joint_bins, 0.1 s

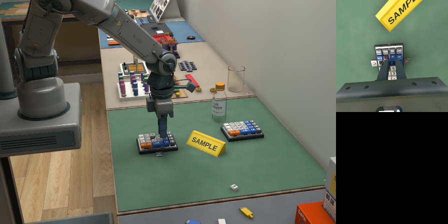R joints -106 -45 -119 126 -59 47 27, 418 -168 51, -1 0 -100, 1 -100 0, 16. Torso joints 479. Base. Camera 248 -1245 652, 15 88 -44, 98 -18 -2

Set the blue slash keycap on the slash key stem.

125 127 127 128 127 128 131 25 128 128 128 128
